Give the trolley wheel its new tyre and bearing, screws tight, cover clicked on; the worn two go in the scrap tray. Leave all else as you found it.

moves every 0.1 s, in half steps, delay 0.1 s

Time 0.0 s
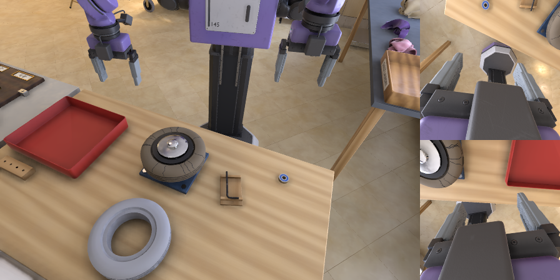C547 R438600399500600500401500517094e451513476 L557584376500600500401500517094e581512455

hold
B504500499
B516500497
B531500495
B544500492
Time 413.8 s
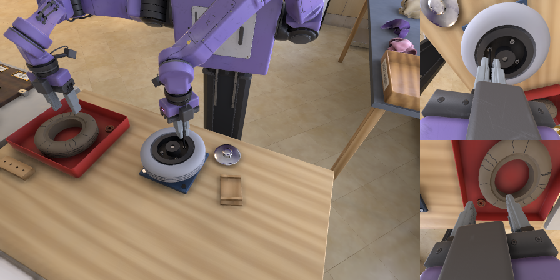C547 R394621391500600500402500522057e383571475 L482628373500600500417500444008e546524399

L506500502500630500500
L506500502500644500500e546534442
L507500500500650500500
L507500500500652500500
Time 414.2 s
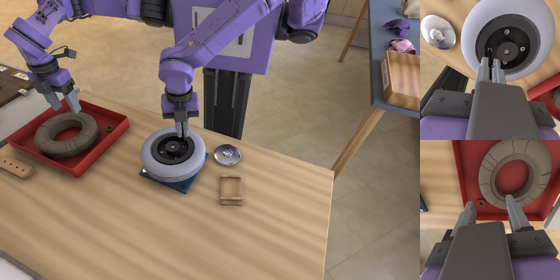C547 R394621391500600500402500522057e383571475 L483628373500600500400500498008e551527393

L507500497500652500500e546550447
L507500497500652500500
L506500495500652500500e541560450
L505500493500652500500e537560455
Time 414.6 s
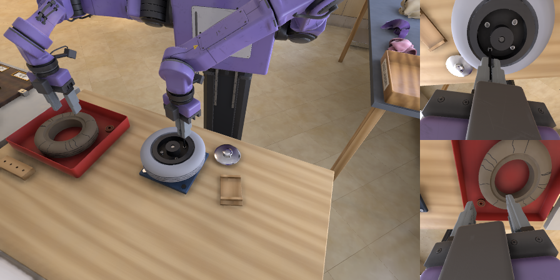C547 R393621391500600500402500522057e383571475 L484628373500600500431500573008e558535384

L503500492500652500500e532562459
L500500493500654500500e527562465
L500500493500654500500
L499500494500654503500e520562472
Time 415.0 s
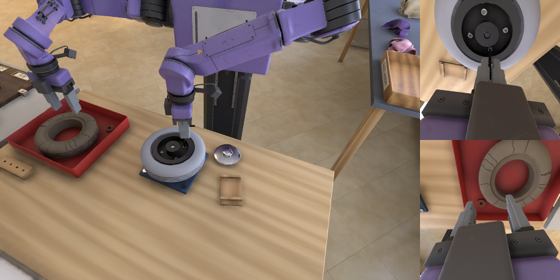C547 R394621391500600500402500522057e383571475 L485628372500600500507500600008e563544378

L497502493499652502500
L496502495499652502500e514564478
L495502497500652500500
L494502498500652500500e506562485
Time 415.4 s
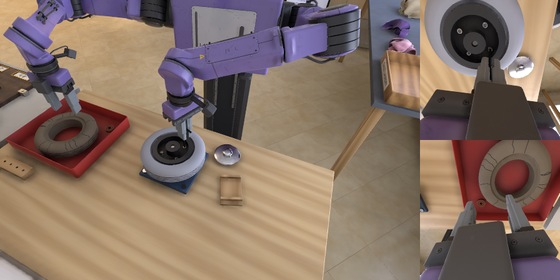C547 R394621391500600500402500522057e383571475 L484628371500600500579500561008e566553374

L494502498500654500500
L493500500502654501500e503560490
L494500501502654501500
L493500503500646500500e502554494
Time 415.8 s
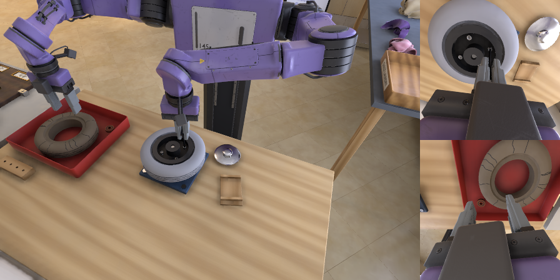C547 R394621391500600500402500522057e383571475 L483628371500600500599500483008e567562372

L496500502499606502500
L498500503500562500500
hold
hold
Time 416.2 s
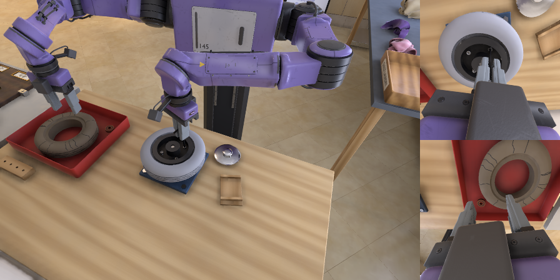C547 R394621391500600500402500522057e383571475 L483628371500600500569500428008e567569371

L500500500500506500500
hold
hold
hold
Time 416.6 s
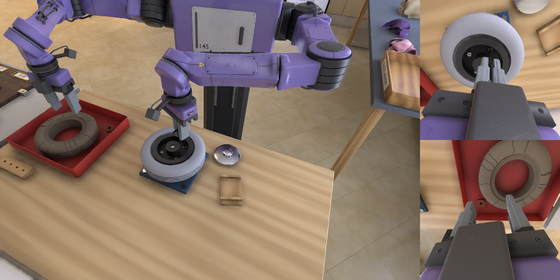C547 R394621391500600500402500522057e383571475 L482628371500600500566500425008e566570371

L499502502500530500500
L499502502500558500500e498524499
L498502503500580500500
L499502504500586500500
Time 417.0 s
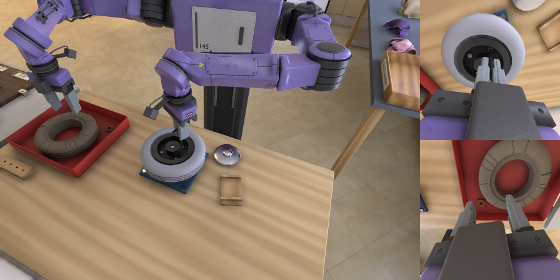C547 R394621391500600500402500522057e383571475 L482628371500600500557500418008e566571371

L500502503500566500500
hold
hold
hold
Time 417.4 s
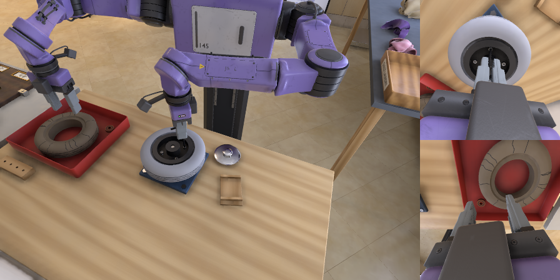C547 R394621391500600500402500522057e383571475 L482628372499600501524501403009e566574371

hold
hold
L502502501498528499500e494516501
L502502501498548499500
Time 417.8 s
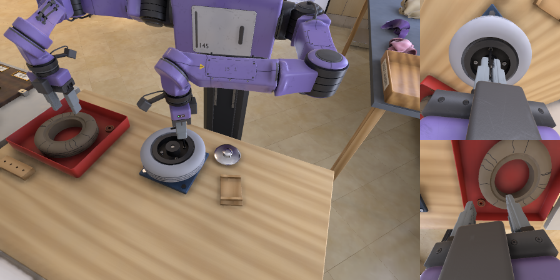C547 R394621391500600500402500522057e383571475 L482628372499600501521501402009e566574371

L502502501498546499500
L500502500498532499500
hold
L501502498
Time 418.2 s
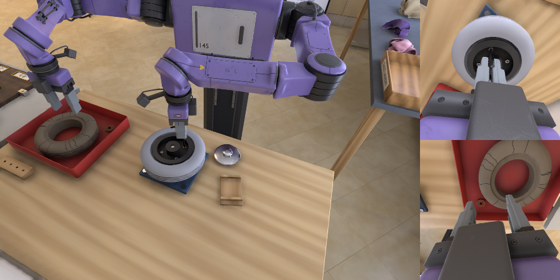C547 R394621391500600500402500522057e383571475 L482628372499600501502501400009e566577371

hold
hold
L501502498498478499500
L501502496498456499500e503486500
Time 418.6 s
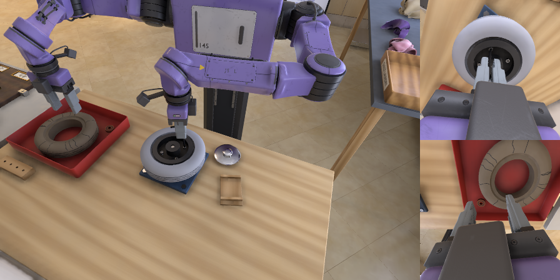C547 R394621391500600500402500522057e383571475 L482628372500600501499501400009e566577371

L501502496498456499500
hold
hold
hold
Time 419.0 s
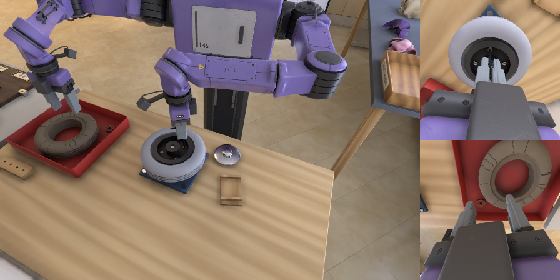C547 R394621391500600500402500522057e383571475 L482628371500600500518500402008e566575371

hold
hold
L502480501
L502464501500492500500
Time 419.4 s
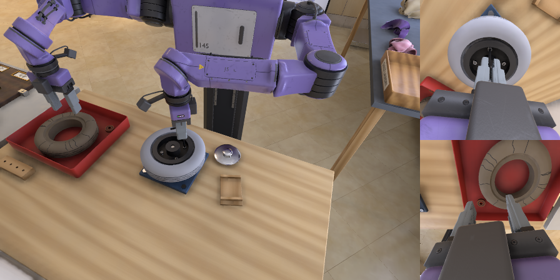C547 R394621391500600500402500522057e383571475 L482628371500600500521500402008e566575371

L501456498500452500500e504460501
L502460497500406500500e500444503
L502472494500370500500e504438505
L502484494500354500500e500438507
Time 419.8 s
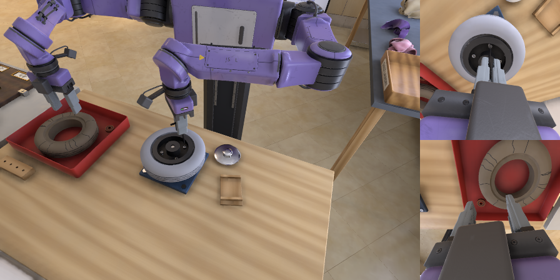C547 R394621391500600500402500522057e383571475 L482622371500600500548500412008e566570371

L497494493500348500500e497438510
L495498494500346500500
L489498492500344500500e484440516
L484498491500344500500e480446518
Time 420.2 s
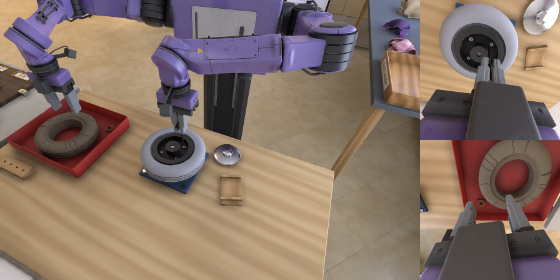C547 R394621391500600500402500522057e383571475 L482621370500600500597500475008e566560372

L480498493500344500500e472446522
L476498493500344500500e467446526
L473498493500344500500e462446529
L471498492500344500500e458450531
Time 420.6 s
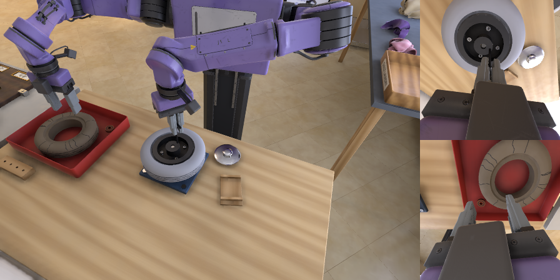C547 R394621391500600500402500522057e383571475 L479621369500600500583500556008e562551375

L470500493500344500500e454454533
L469500495500344500500e452456537
L467500494500344500500e449458540
L467498494500344500500e449460544
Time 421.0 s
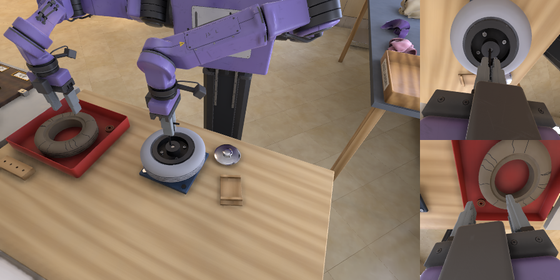C547 R394621391500600500402500522057e383571475 L474621368500600501512499599008e554543380

L469498495500346500500e447464546
L471498496500346500500e449468547
L475498497498344499500e452472547
L479500495498344499500e453476548
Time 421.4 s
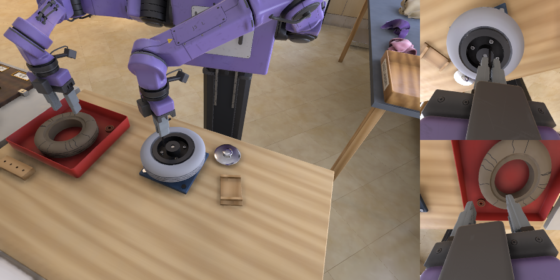C547 R394621391500600500402500522057e383571475 L469621367500600501434499575008e546537387

L483508496497344500500e463486538
L488516496499344502500e476500517
L491522496499344502500e484512501
L493524495500352500500e493516493
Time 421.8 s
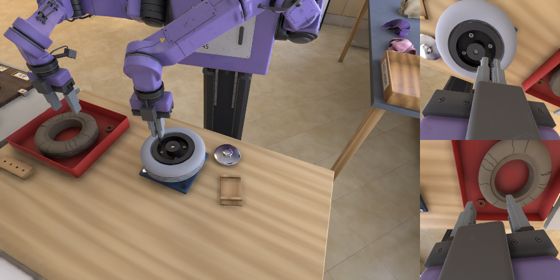C547 R393621391500600500402500522057e383571475 L466623367500600500400500500008e539535393

L497518498500392500500e496514492
L497510500500436500500e499508494
hold
hold
